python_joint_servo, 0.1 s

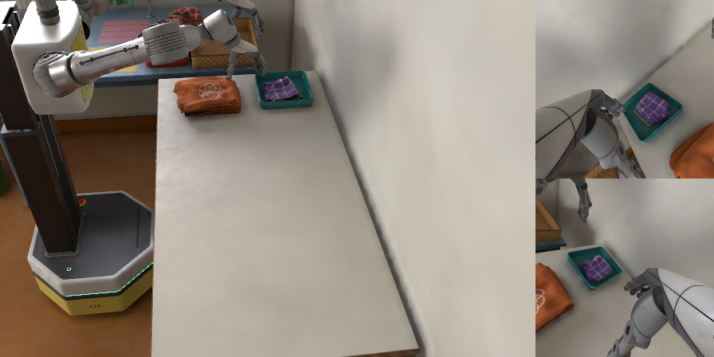R joints 110 46 -103 109 75 -50 74, 666 -10 252, -8 -3 -100, 93 36 -8, 104, tips 9 -10 133, 25 112 135, 7 113 135, -12 113 131. L joints 73 70 -63 109 71 -71 52, 696 289 255, -9 1 -100, -99 11 9, 104, tips 9 10 133, 25 -112 135, 7 -113 135, -11 -113 131. Torso joints 673. Base. Camera 519 -1684 1288, 11 73 -68, 99 -13 2
right.servo_j([1.919, 0.803, -1.798, 1.903, 1.309, -0.879, 1.294])
right.gripper.move(0.104)
right.move_thumb(0.009, -0.010, 0.133)
right.move_index(0.025, 0.112, 0.135)
right.move_middle(0.007, 0.113, 0.135)
right.move_ring(-0.012, 0.113, 0.131)
left.servo_j([1.282, 1.228, -1.095, 1.898, 1.233, -1.239, 0.899])
left.gripper.move(0.104)
left.move_thumb(0.009, 0.010, 0.133)
left.move_index(0.025, -0.112, 0.135)
left.move_middle(0.007, -0.113, 0.135)
left.move_ring(-0.011, -0.113, 0.131)
torso.move(0.673)
base.move(0.000, 0.000, 0.000)

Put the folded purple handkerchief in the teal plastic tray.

right.servo_j([1.936, 0.806, -1.790, 1.914, 1.339, -0.901, 1.295])
left.servo_j([1.278, 1.267, -1.078, 1.944, 1.266, -1.248, 0.892])
left.move_thumb(0.008, 0.010, 0.133)
left.move_index(0.025, -0.113, 0.134)
left.move_middle(0.006, -0.112, 0.135)
